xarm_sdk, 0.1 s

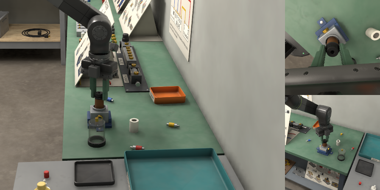R 528 -106 103, 0 0 -100, 83 -56 0, 32. Base. Camera 395 -1542 752, 17 90 -41, 98 -17 4
arm.set_servo_cartesian([528.4, -105.7, 102.6, 179.9, 0.0, 55.9])
arm.set_gripper_position(248)
base.move(0.0, 0.0, 0.0)

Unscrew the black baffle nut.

arm.set_servo_cartesian([528.5, -105.5, 102.7, 180.0, 0.0, 83.9])
arm.set_gripper_position(172)
